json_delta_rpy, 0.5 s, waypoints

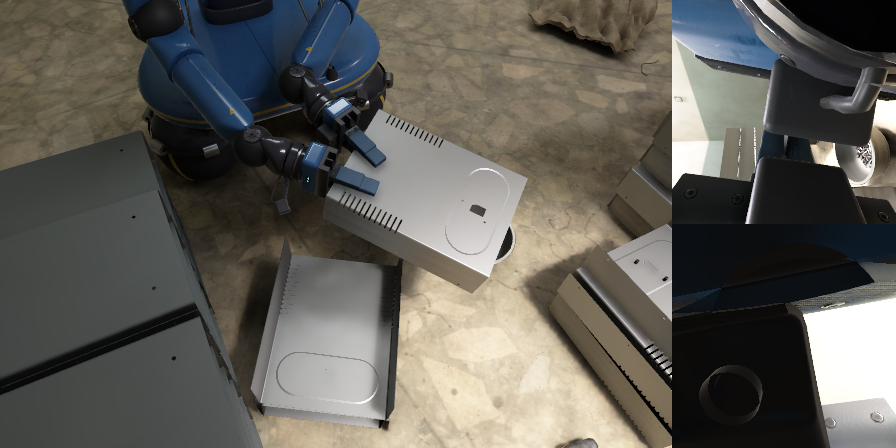R 556 34 284, 69 71 -13, 20 -1 98, 7. L 508 69 295, 93 31 -19, -20 1 -98, 7. Camera 1028 -248 941, -53 24 -81, 41 91 0

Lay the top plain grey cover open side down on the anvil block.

{"right": {"position": {"x": -0.5, "y": 84.6, "z": -21.0}, "rotation": {"roll": 1.9, "pitch": -2.7, "yaw": 31.1}, "grip": 0.05}, "left": {"position": {"x": -12.1, "y": 53.4, "z": -23.3}, "rotation": {"roll": 1.8, "pitch": -2.7, "yaw": 31.1}, "grip": 0.00}}
